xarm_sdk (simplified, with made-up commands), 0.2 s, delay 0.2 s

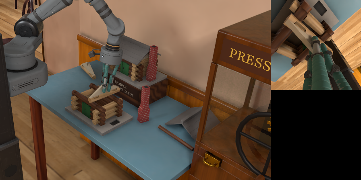R 385 -184 177, -17 2 -99, -5 -100 -1, 18. Base. Camera -585 -1221 997, 65 57 -50, 69 -73 7
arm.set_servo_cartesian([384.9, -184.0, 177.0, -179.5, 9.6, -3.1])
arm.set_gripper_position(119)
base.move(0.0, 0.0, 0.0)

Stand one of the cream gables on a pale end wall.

arm.set_servo_cartesian([389.4, -206.8, 171.5, -179.9, 9.3, -0.7])
arm.set_gripper_position(60)
base.move(0.1, 0.1, 0.0)
